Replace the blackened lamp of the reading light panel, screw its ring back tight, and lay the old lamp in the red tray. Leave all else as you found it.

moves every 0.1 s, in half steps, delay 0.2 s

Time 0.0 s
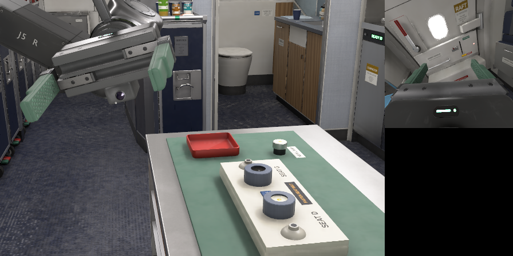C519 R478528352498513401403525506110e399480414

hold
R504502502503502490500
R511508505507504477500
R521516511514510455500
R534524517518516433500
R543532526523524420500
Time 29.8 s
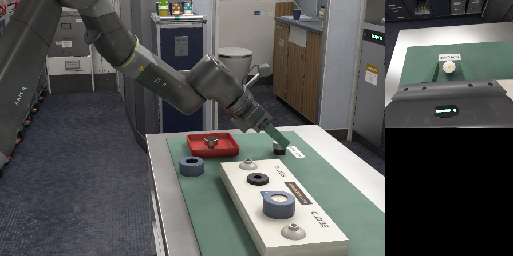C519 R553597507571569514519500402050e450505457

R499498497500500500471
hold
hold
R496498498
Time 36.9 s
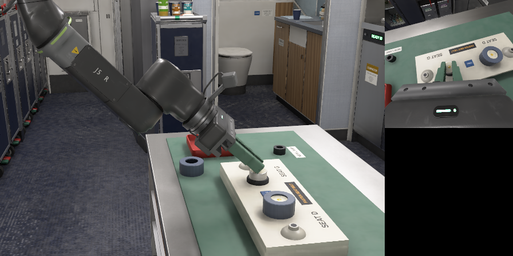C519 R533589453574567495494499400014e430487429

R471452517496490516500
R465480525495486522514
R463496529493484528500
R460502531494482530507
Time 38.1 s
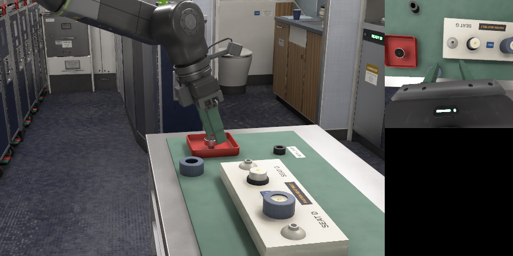C519 R512581471528596503530495405058e421484431

R462514530495482527500
R463526529494484526500
R473534518497490519500
R485536508499494511500
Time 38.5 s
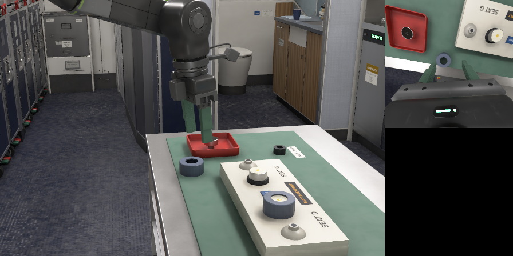C519 R502584479505600500545498411065e426487438

R493522501
R497508501
R498500499500500500500
hold
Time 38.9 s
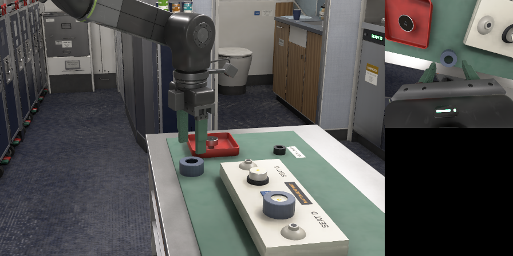C519 R501590480500600500547500412065e428489440

hold
R499498497
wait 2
R499500497
hold
R499498497
hold
R499500497
R499512497
R498526499
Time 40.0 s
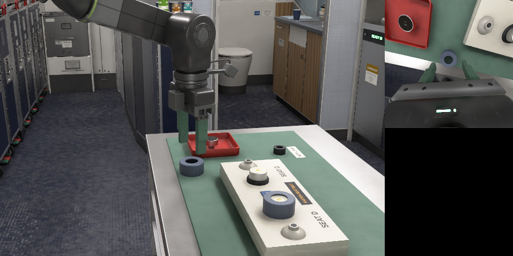C519 R501590480500600500547500412065e429489440

R498536499
R498538499
R500534500
R499528497
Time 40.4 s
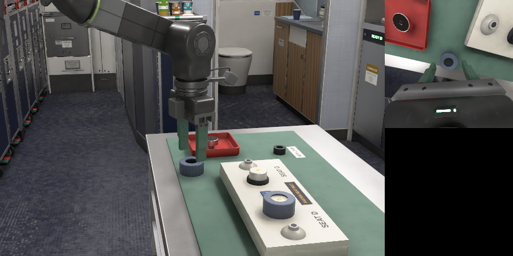C519 R501596480500600500548500412065e431490443

R499516497
R499504497
hold
R498498499500500500475
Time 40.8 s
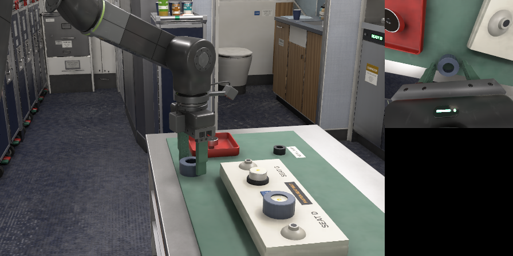C519 R501601480500600500547500412065e433491444

hold
hold
hold
hold
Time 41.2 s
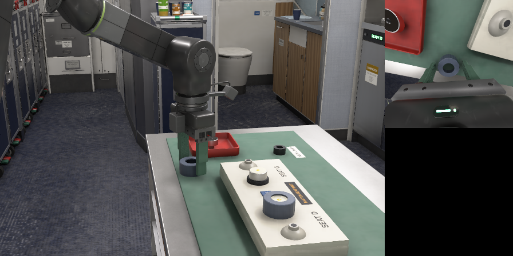C519 R501601480500600500548500412064e433491444

hold
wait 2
R499480497
R499456497
R501432494
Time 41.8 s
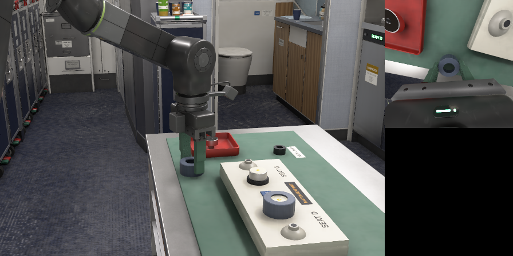C519 R501601480500600500548500412050e433491444

R508420488500504500500
R530428472500508500500
R550448454500514500500
R564472440500518500500
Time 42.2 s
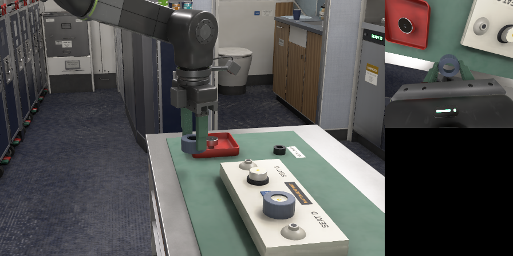C519 R504584477500600500545500411050e429488439

R568490436500518500500
R570500437500518500500
R570502437500518500500
R563502442498516499500
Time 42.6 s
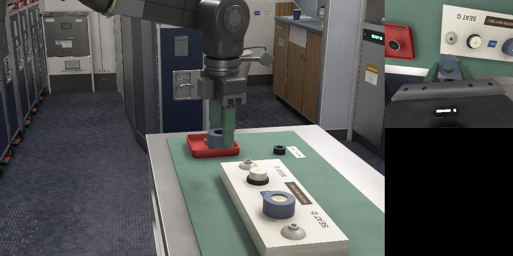C519 R519581464499600500532500405050e437490436

R551506452499514497500
R532516467501510498500
R516524481500506500500
R506516492
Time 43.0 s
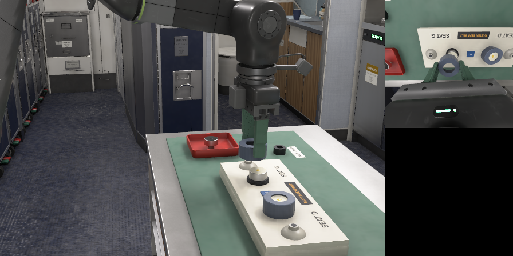C519 R531583454500600500522500402050e445494434

hold
R498498499
hold
hold
hold
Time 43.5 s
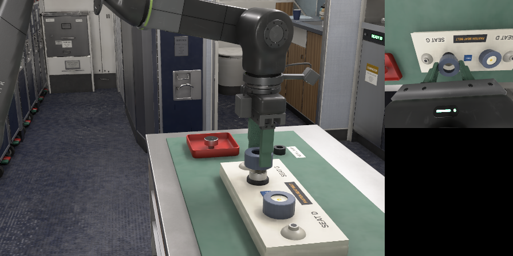C519 R532586453500600500521500402050e447495435

hold
hold
hold
R496498500
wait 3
R498510499
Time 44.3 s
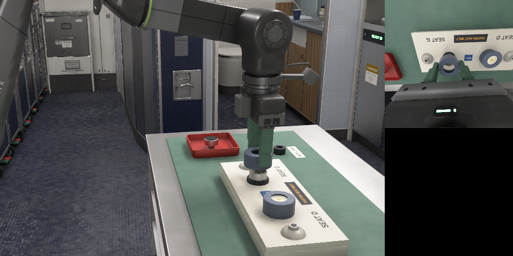C519 R532586453500600500521500402050e447495435

R496520498
R496526498
R498526499
R498522499
R498514499501504498500
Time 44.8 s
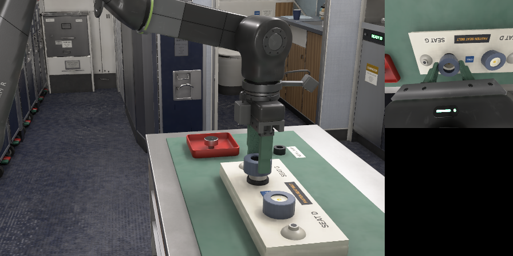C519 R531590453500600500521500402050e448495435

R496506498501522498500
R496502498500546500500
R496502498500574500500
R496502498500594500500
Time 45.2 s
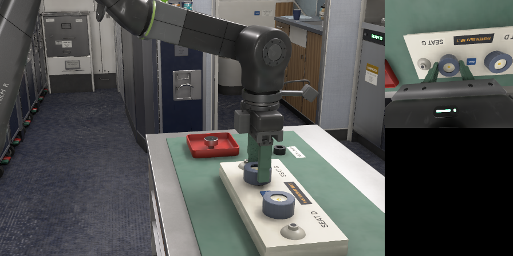C519 R532593453500600500509500400050e449496436

R496502498500602500500
R497502501500602500500
R497502501500602500500
R497502501500604500500
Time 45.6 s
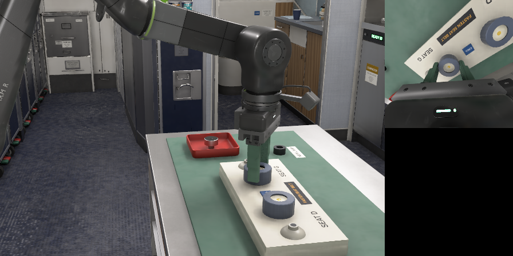C519 R532593453500600500442500418050e449496436

R497502501500604500500
R497502501500604500500
R497502501500602500500
R499502502500602500500
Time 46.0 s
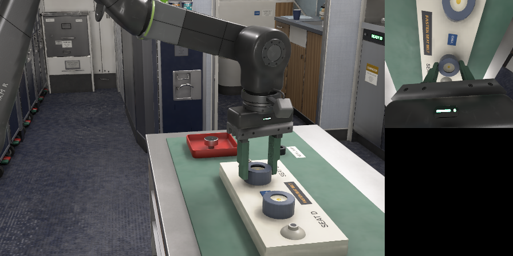C519 R531593453500600500401500483050e449496435

R499502502500604500500
R499502502500604500500
R499502502500602500500
R500502500500602500500
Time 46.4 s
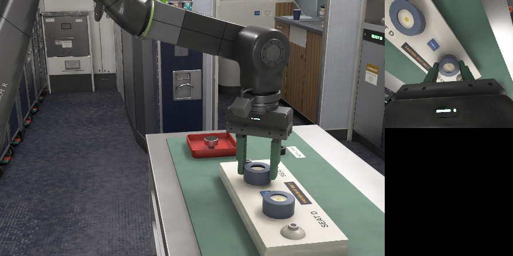C519 R531593453500600500413500549050e449496436

R500502500500604500500
R500502500500604500500
R500502500500602500500
R500502500500602500500
